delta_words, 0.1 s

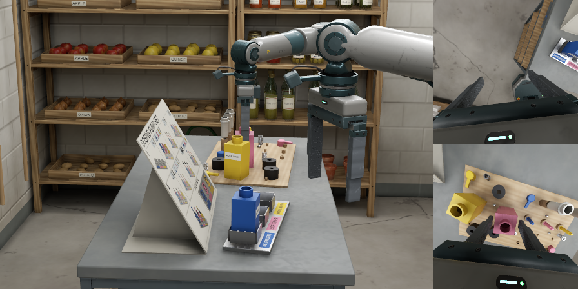R 88 579 2138, 0 100 0, 3 0 100, 73. L 214 425 1251, 0 100 0, -36 0 93, 128. Base. Camera 679, 0 27 96, 100 0 0

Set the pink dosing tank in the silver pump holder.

R right 0 close 40 L right 0 tipaway 0 B500500500
